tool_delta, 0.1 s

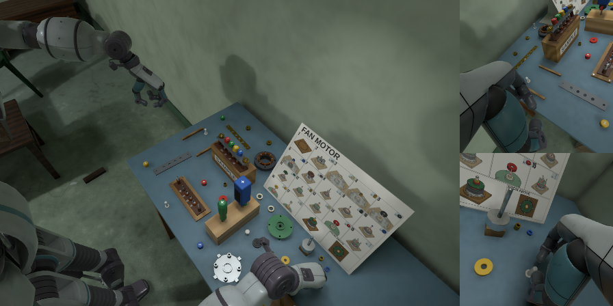R 203 968 247, 1 100 1, 99 -1 12, 7, tips 24 38 133, 26 78 135, 9 54 92. L -334 813 883, -19 95 -24, -98 -21 -4, 8, tips 24 -38 133, 26 -78 135, 9 -54 93. Base. Camera 999, -1 79 62, 100 2 0

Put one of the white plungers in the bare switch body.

R500503513500500500501t500499500i500500500m500500499 L500500500500500500501i500500500m499500500 B500500500
